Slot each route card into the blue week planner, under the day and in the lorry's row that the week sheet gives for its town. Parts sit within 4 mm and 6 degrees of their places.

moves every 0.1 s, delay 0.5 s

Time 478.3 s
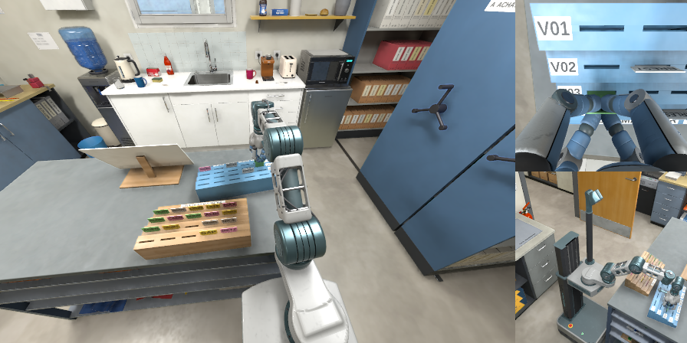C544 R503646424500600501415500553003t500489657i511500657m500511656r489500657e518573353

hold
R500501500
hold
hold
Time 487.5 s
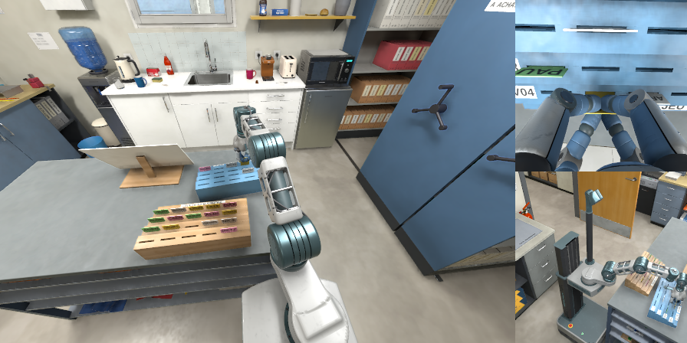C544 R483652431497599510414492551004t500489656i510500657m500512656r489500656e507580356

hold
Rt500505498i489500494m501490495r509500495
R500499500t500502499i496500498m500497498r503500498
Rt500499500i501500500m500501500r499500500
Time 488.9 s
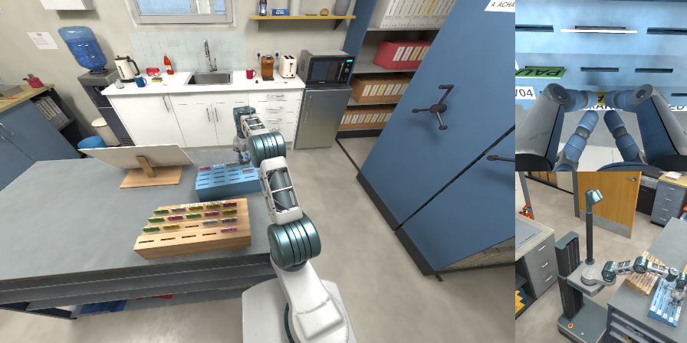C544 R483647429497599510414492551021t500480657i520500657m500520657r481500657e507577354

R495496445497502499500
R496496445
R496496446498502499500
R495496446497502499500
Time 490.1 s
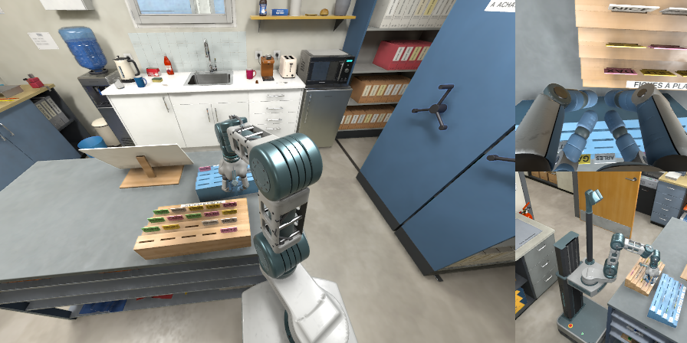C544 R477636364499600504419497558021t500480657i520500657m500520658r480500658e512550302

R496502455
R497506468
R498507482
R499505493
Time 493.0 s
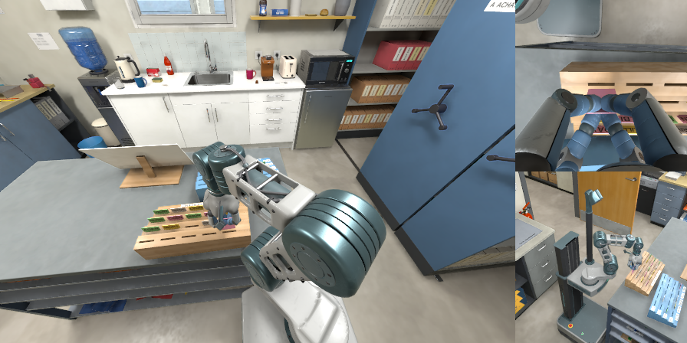C544 R475629331500600500421500561003t500489657i512500656m500511657r489500657e523553278

R500501558501497500500
R499502558501498500500
R499503557501498501500
R499504554501498501500
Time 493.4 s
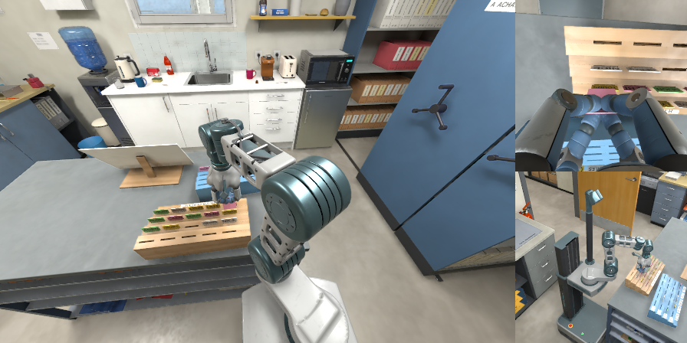C544 R474626353500600499418501558003t500489657i512500656m500511657r489500657e515550295

R499506549501498500500
R499509535
R499510519
R499506507
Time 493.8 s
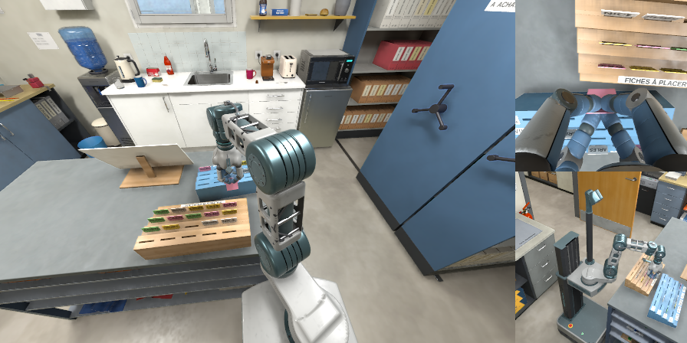C544 R474627377500600499416501555003t500489657i512500656m500511657r489500657e509552315

hold
hold
hold
hold
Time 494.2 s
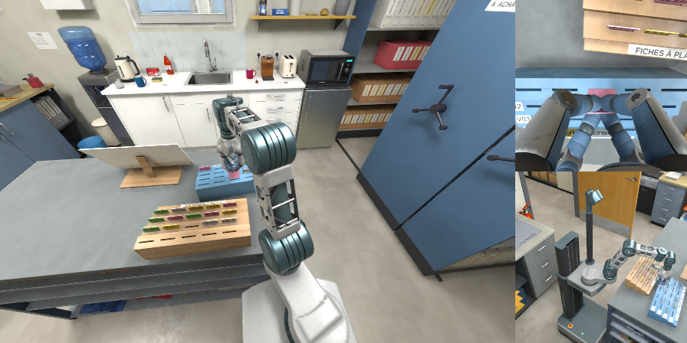C544 R474630392500600499415501553003t500489657i512500656m500511657r489500657e505557328

R500503501
R500507501500501500500
R500509501
R500508500
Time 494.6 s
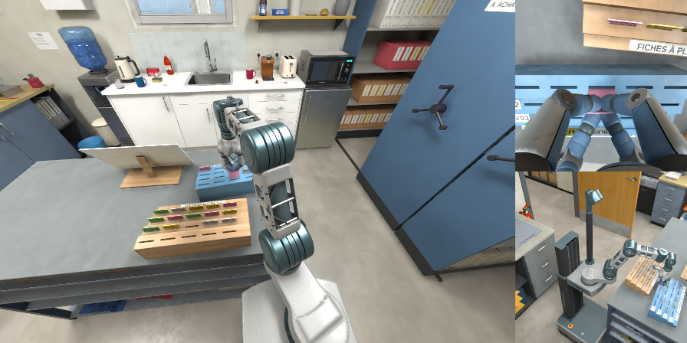C544 R474631393500600500415500553003t500489657i512500656m500511657r489500657e505557328

R500509500
R500511499
R501515499
R500516499
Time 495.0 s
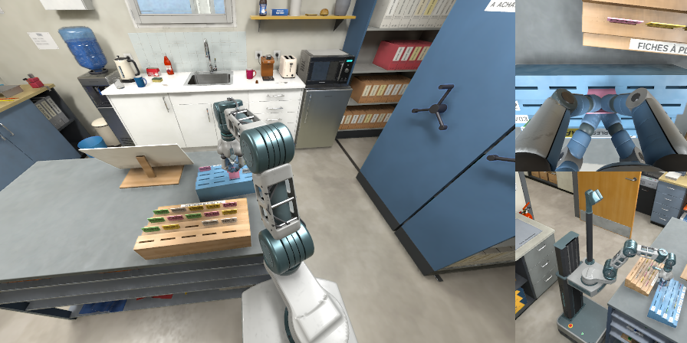C544 R474633393500600500416500554003t500489657i512500656m500511657r489500657e505558329

R500515500
R500513500
R500510500
R501507500t500508496i489500494m499486492r515500491
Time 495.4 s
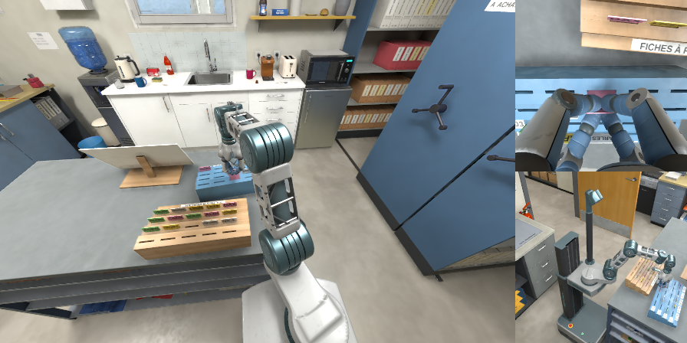C544 R474638393500600500416500554003t500489657i512500656m500511657r489500657e505558329

hold
R500501500
hold
hold
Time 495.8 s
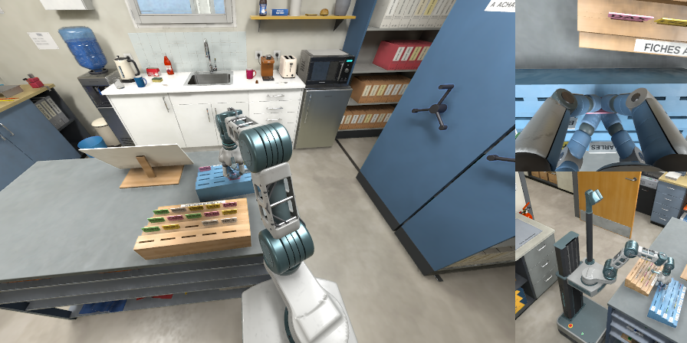C544 R474644393500600500416500554003t500489657i512500656m500511657r489500657e504559331

Rt500504498i494500497m499493496r508500496
R500499500t500499500i499500500m500501500r499500500
R500498500t500498500i502500500m500502500r498500500
R500497500t500496500i504500500m500504500r496500500
R501492500t500493500i507500500m500507500r493500500
R500487499t500493500i509500500m500508500r492500500
R495482495i504500500m500505500r495500500
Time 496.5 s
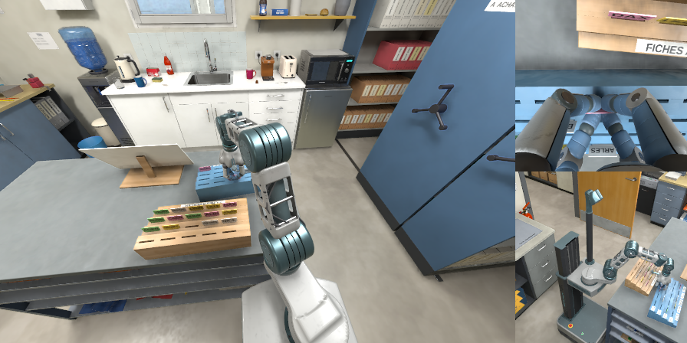C544 R474645393500600500416500554004t500489657i512500656m500511657r489500657e504559331

R487480489t500499500e494496488
R475484479500501500500i499500500e488495483
R466490471500502500500i500500501
R461496465500502500500i500500501
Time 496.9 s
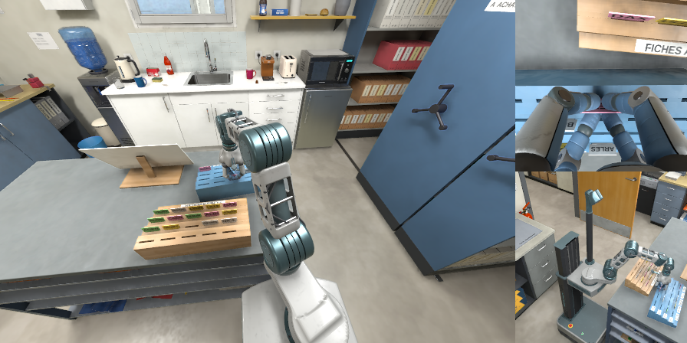C544 R474642393500600500416500554015t500483657i517500657m500517657r483500657e505558330

R460499464
R459501464500501500500
R459502464500502500500
R459502463
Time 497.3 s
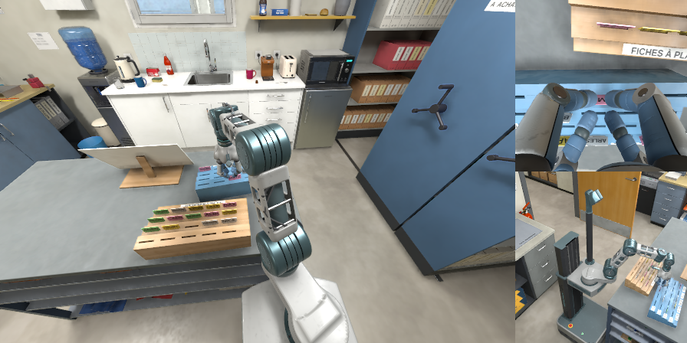C544 R466635386500600500416500555021t500480657i520500657m500520657r480500657e501556324

R459501464500501500500
R458501464500501501500
R458502464499502501500
R459502464
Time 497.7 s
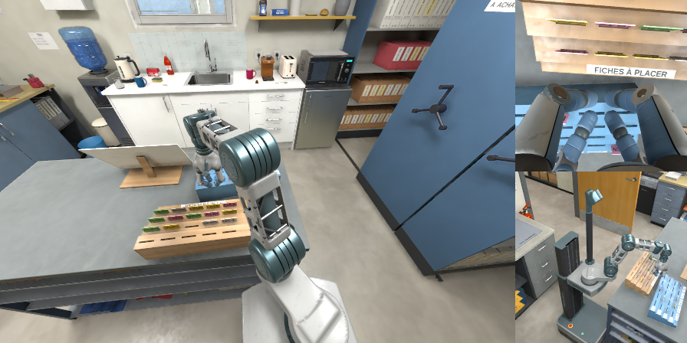C544 R449635371500600500418500557021t500480657i520500658m500520657r480500657e493556316

R459502464500501500500
R459502463500502500500
R460503464
R462505467
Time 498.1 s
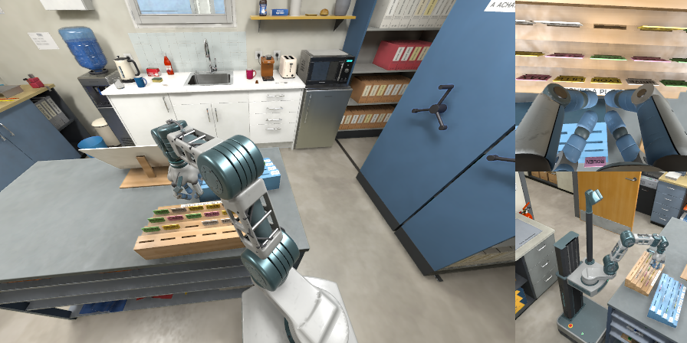C544 R432636356500600501419500559021t500480657i520500658m500520657r480500657e485556310

R467508471
R477509479
R487509488
R495506496500501501500
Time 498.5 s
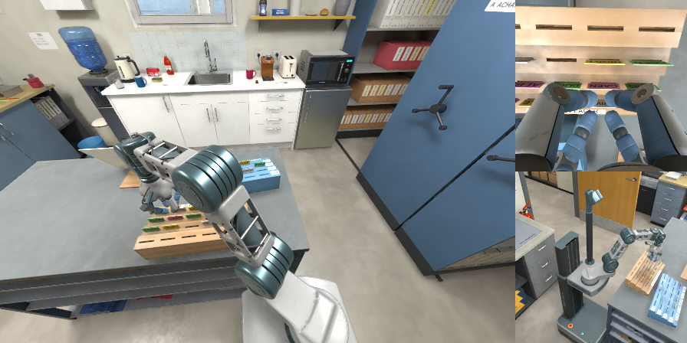C544 R415637341500600500421500561021t500480657i520500658m500520657r480500657e474559304

hold
hold
hold
hold
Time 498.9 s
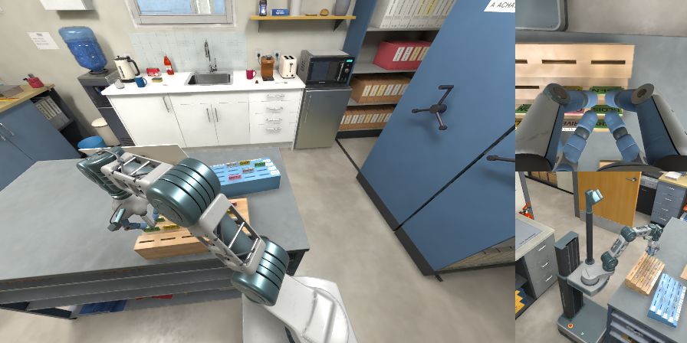C544 R403640330500600500421500561021t500480657i520500658m500520657r480500657e467562301

R501505501
R501510501
R500514501
R500514501t500504500i495500500m500496500r505500500
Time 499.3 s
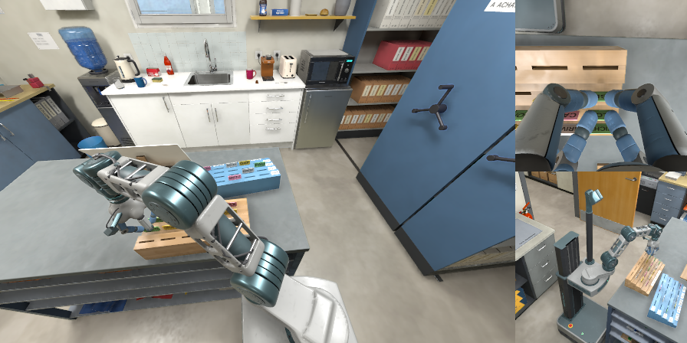C544 R402641330500600500421500561021t500480657i520500658m500520657r480500657e467563301

R500511500
R500507500i495500500m500496500r505500500
R500504500t500504500i495500500m500496500r505500500
Rt500504500i495500500m500496500r505500500
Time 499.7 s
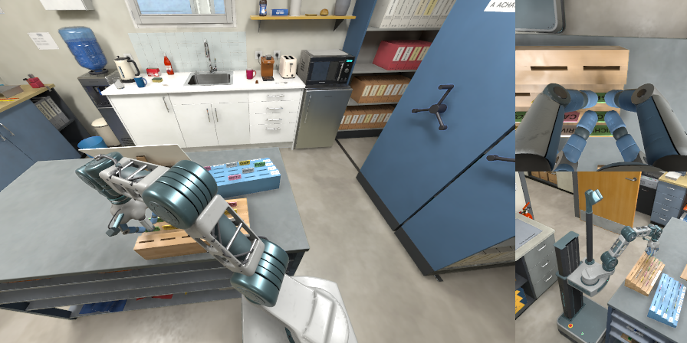C544 R402644330500600500421500561021t500480657i520500658m500520657r480500657e466563301

Rt500504500i494500500m500496500r505500500
Rt500504500i499500499m500495500r500500499
R500494500t500501500i497500499m500499500r502500499
R500485500t500504498i492500496m500494497r508500496
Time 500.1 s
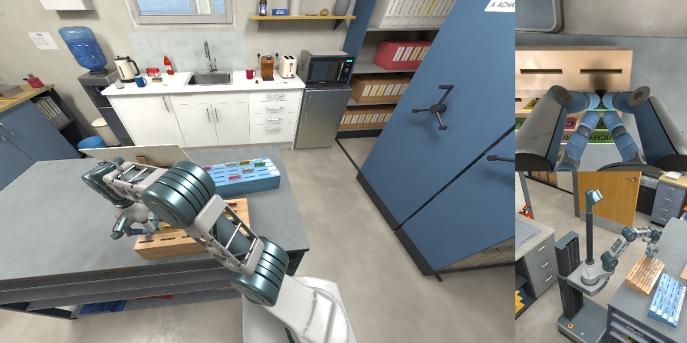C544 R402648330500600500421500561013t500484657i515500658m500516657r485500657e465564302

R501472500t500507496i486500493m500489493r514500493
R502463501t500509494i483500490m500485491r517500491
R506463508i484500491r515500492
R513470517500499499500m500487492
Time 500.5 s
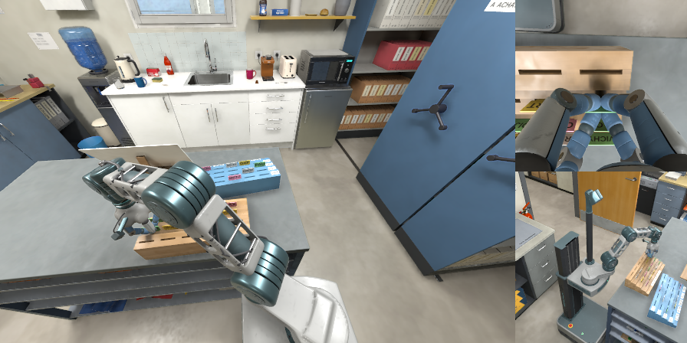C544 R402648330500600500421500561006t500488658i513500658m500513658r487500658e466564302

R522480529t500508496
R530488538500499500500
R534495544501498500500
R535498545
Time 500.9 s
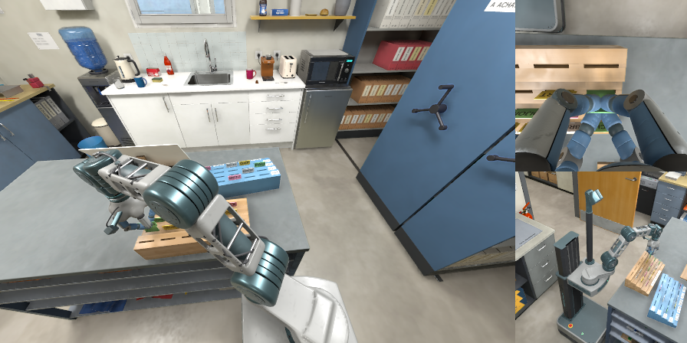C544 R402636330499600500421499561004t500489656i511500657m500511657r489500657e468562301

R534501544500498500500
R535501544
R535501544501498500500
R535501544
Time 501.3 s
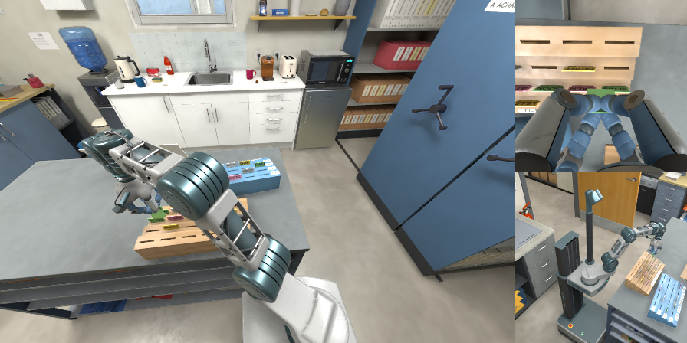C544 R412628343500600500420499560004t500489656i511500657m500511656r489500657e475560307

R534501544501499500500e512504519
R535502545501499500500e511505521
R535502544501498500500e512506523
R534501544501498500500
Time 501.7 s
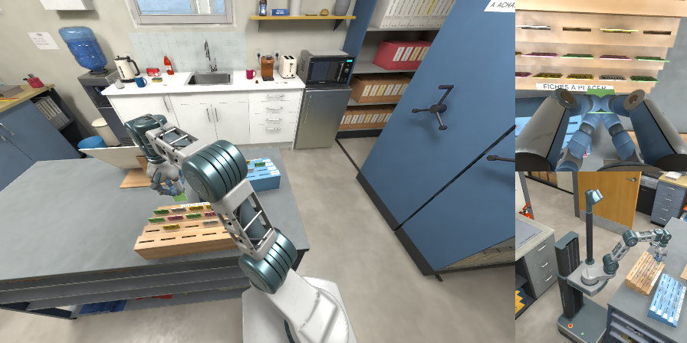C544 R427628362499600501419499558004t500489656i511500657m500511656r489500657e483559315

R534501544
R534502544501499500500
R535503544501498500500
R534506544
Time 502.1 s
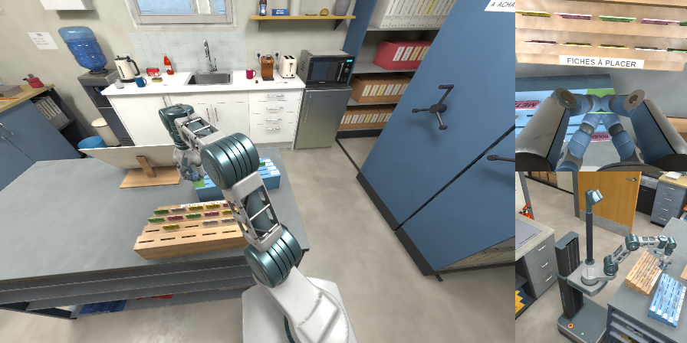C544 R441629381499600502417498556004t500489656i511500657m500511656r489500657e488561325

R530513539
R525519533
R516519520
R507516509501500501500
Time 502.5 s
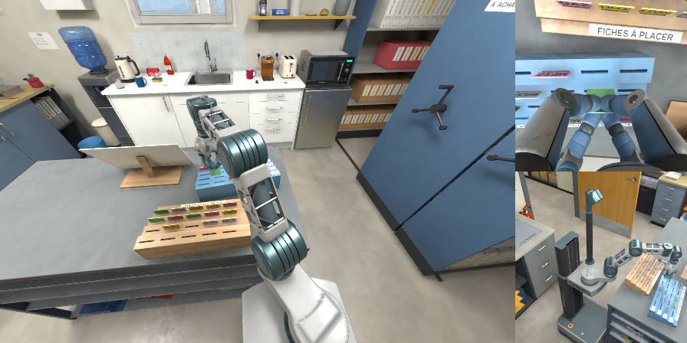C544 R456630399499600503416498554004t500489656i511500657m500511656r489500657e493566337

R502509502
R500503500
hold
hold
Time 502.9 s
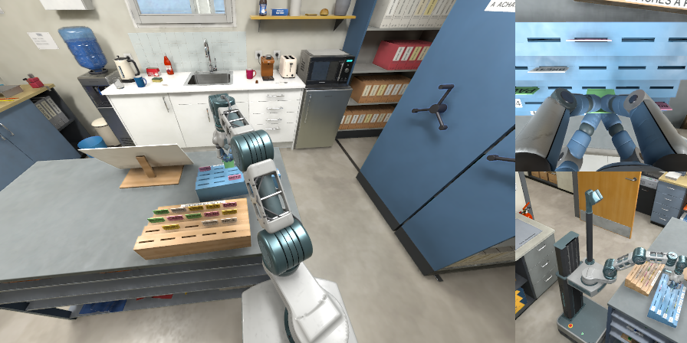C544 R467635414499600503415498553004t500489656i511500657m500511656r489500657e498574347

hold
R500504500500498500500
R500507500500497500500
R500509500
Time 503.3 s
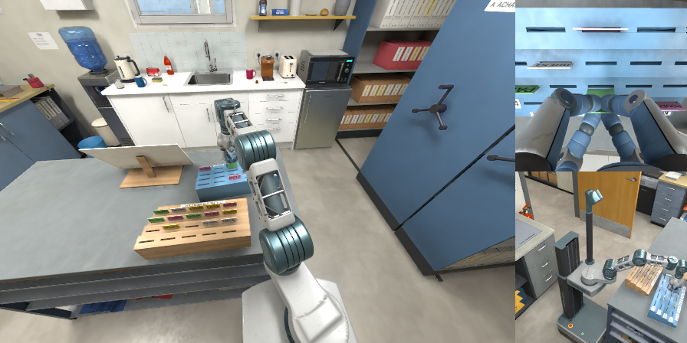C544 R468639416498600503415497553004t500489656i511500657m500511656r489500657e498573347

R500508500
R500509500
R500511501
R500514501
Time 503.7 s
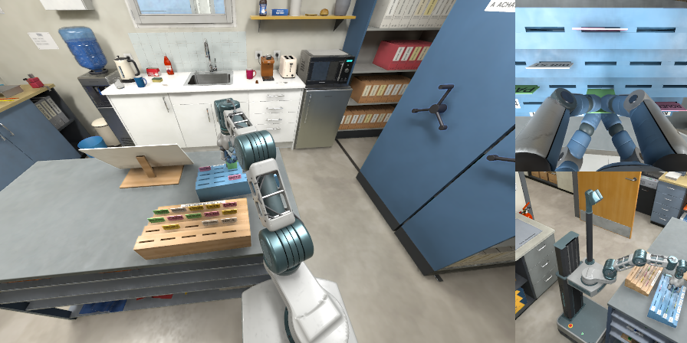C544 R468640416498600503414497552004t500489656i511500657m500511656r489500657e498573347

R500516501
R500515501
R500513501
R500510500
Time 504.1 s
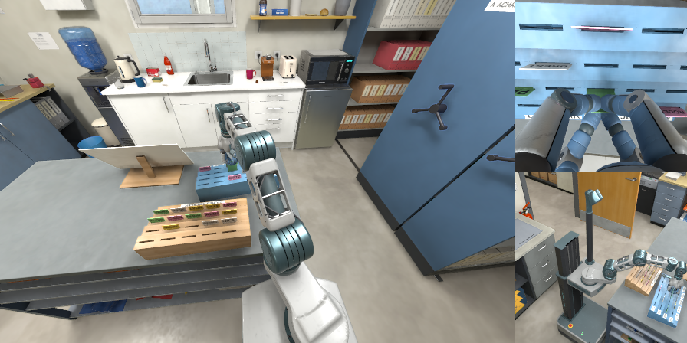C544 R468644416498600503414497551004t500489656i511500657m500511656r489500657e498574348

R500507500
R500503500
R500501500i485499491m500488493r514499492
Ri485499491r514499492
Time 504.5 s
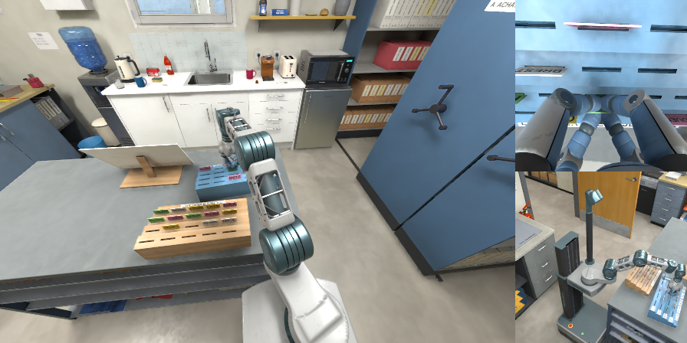C544 R468650416498600503414497551004t500489656i511500657m500511656r489500657e498575349

Ri485499491r514499492
Ri485499491r514499492
Rt500504498i492499496m500494497r507499497
R500499500t500499500i500500501m500501500r500500501
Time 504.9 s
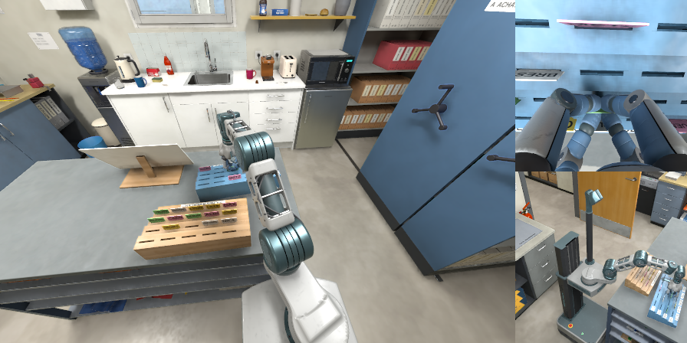C544 R468653416498600503414497551004t500489656i511500657m500511656r489500657e498575349

Rt500498500i502500500m500502500r498500500
R500499500t500496500i504500500m500504500r496500500
R500495500t500494500i508500499m500506500r492500499
R500489500t500492500i509500499m500507500r492500499
R498483496t500496501i506500500m500504501r495500500
R495479490i502500500
R488480479499501500500
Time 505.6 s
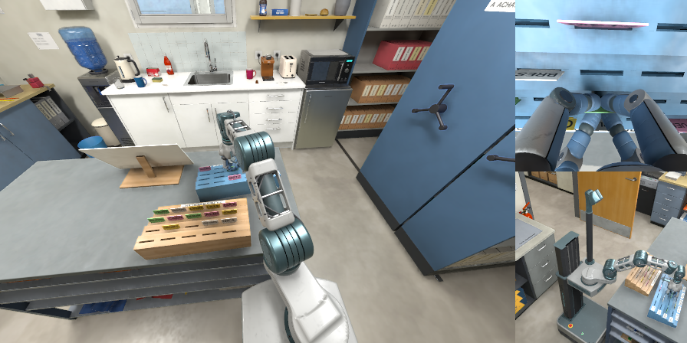C544 R468652416498600503414497551009t500486657i513500658m500514657r487500658e498575349

R480484466499502499500
R475489457499502499500
R472493452500502500500
R473496452499502500500
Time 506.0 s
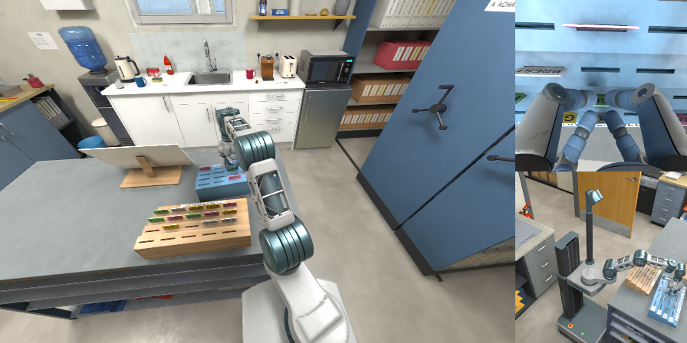C544 R467646414498600504414497551021t500480657i521500657m500520657r480500657e498573346

R473496452499502499500
R472497452499502499500e487488468
R472497452499502500500e488490469
R473497452499502500500
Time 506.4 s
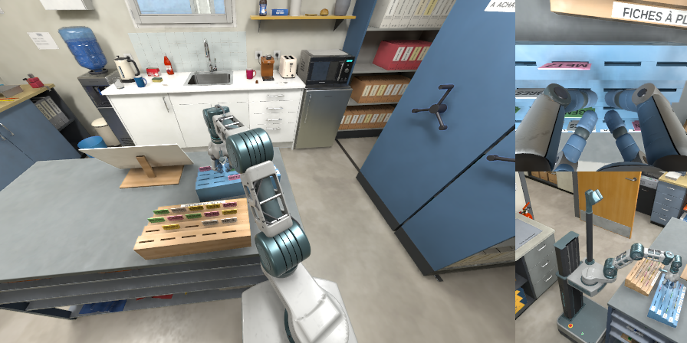C544 R458641398499600503415497553021t500480658i520500657m500520658r480500657e495564334

R473497453499502500500
R473497453498503499500
R472497452
R472498453499502500500
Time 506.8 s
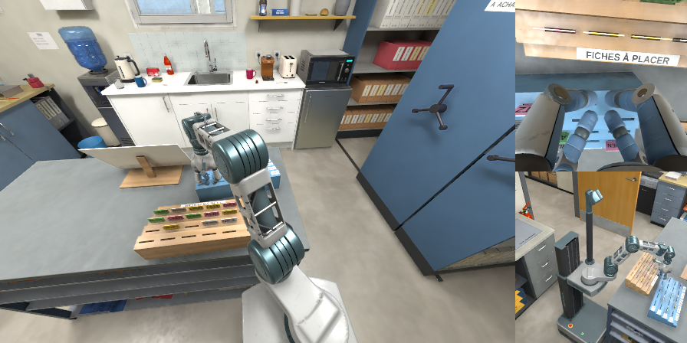C544 R446640378499600502417498556021t500480658i520500657m500520658r480500657e490559321

R473498452499502500500
R474499454499502500500
R475502457
R480505466
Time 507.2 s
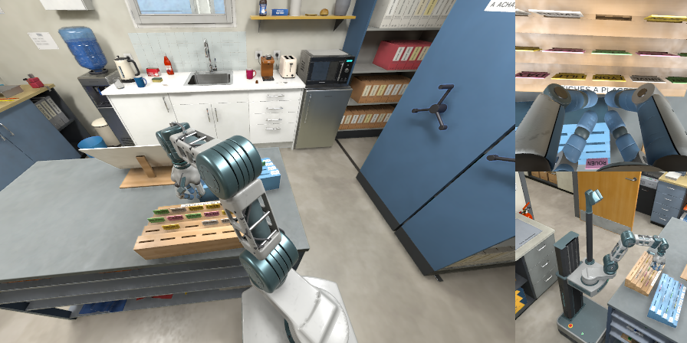C544 R434638358500600501419499559021t500480658i520500657m500520658r480500657e486556310

R488508478
R495507490
hold
hold
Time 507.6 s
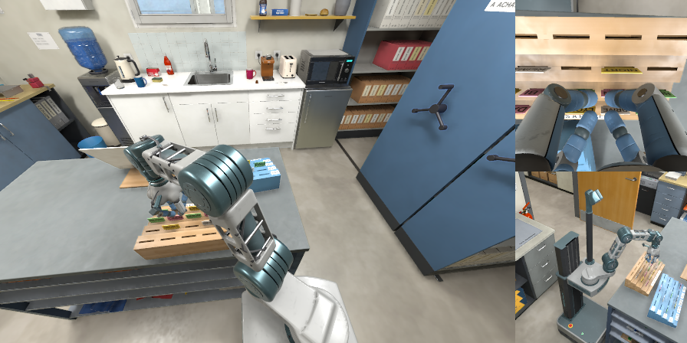C544 R423638338500600500421500561021t500480658i520500657m500520658r480500657e482555301

R500500501
hold
R500501500
R500505500
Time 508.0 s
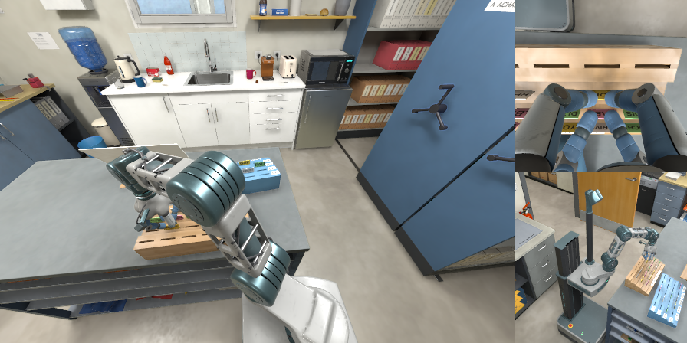C544 R420641332500600500421500561021t500480658i520500657m500520658r480500657e480555298

R500510500
R500514500
R501514500t500505500i496500500m500494500r505500500
R501511500
R500507500t500505500i495500500m500494500r505500500
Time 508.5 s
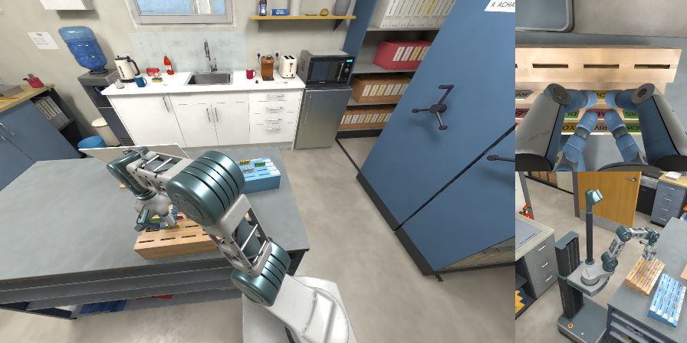C544 R419641332500600500421500561021t500480658i520500657m500520658r480500657e480555298

R500504500t500505500i495500500m500494500r505500500
R500502500t500505500i495500500m500494500r505500500
Rt500506500i495500500m500494500r505500500
Rt500500499i498500500m500499499r503500500
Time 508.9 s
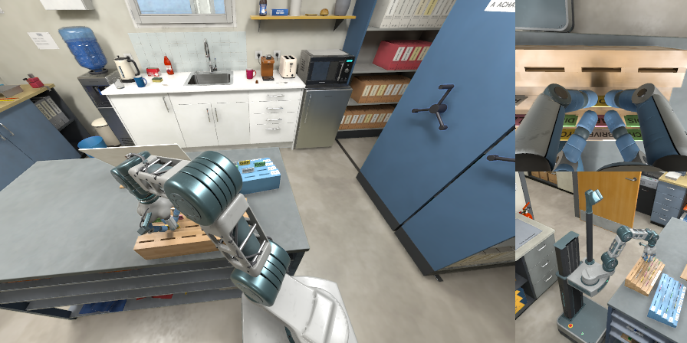C544 R420647332500600500421500561016t500482658i519500657m500518658r482500657e478556299

R500494500t500505497i495500497m500492496r506500497
R500486500t500508495i489500494m500486492r512500493
R500474500t500511494i485500491m500482489r515500490
R501466501m500483490
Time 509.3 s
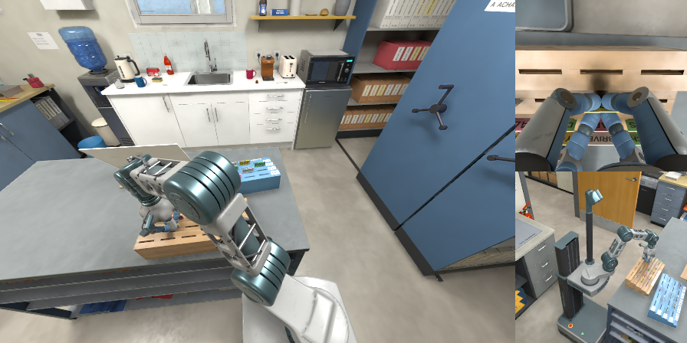C544 R419648332500600500421500561006t500487658i514500658m500512659r487500658e478556299

R505467506r514500492
R510473514
R519479527
R526484537500499500500
